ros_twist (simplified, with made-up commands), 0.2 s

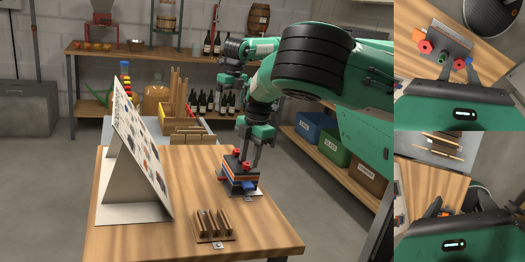R 387 -430 169, 0 0 -100, -87 -49 0, 90. L 393 -126 109, 0 1 -100, -41 91 1, 38. Camera 708 642 529, -18 -90 -39, -98 15 10

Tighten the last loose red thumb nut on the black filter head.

right_twist: {linear: {x: 0.000, y: 0.000, z: 0.000}, angular: {x: 0.00, y: 0.00, z: 0.00}}
right_gripper: {position: 0.090}
left_twist: {linear: {x: 0.002, y: 0.001, z: 0.000}, angular: {x: 0.03, y: -0.03, z: 2.06}}
left_gripper: {position: 0.038}
